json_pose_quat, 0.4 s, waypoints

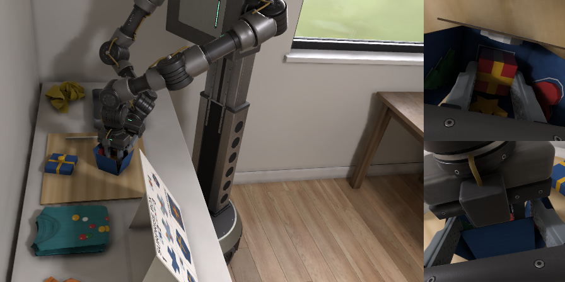R 476 -40 97, 87 31 -39, 34 -94 0, 82. L 498 -34 42, 0 0 -100, 34 -94 0, 39. Base. Camera 1304 975 1040, -68 -48 -56, -65 75 14
{"right": {"position": [0.476, -0.040, 0.097], "rotation": [0.096, -0.820, -0.141, -0.546], "gripper": 0.082}, "left": {"position": [0.498, -0.034, 0.042], "rotation": [0.000, -0.985, -0.174, -0.002], "gripper": 0.039}, "base": [0.000, 0.000, 0.000]}

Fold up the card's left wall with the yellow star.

{"right": {"position": [0.469, -0.043, 0.098], "rotation": [0.094, -0.826, -0.142, -0.537], "gripper": 0.080}, "left": {"position": [0.498, -0.034, 0.037], "rotation": [0.002, -0.985, -0.175, 0.000], "gripper": 0.033}}
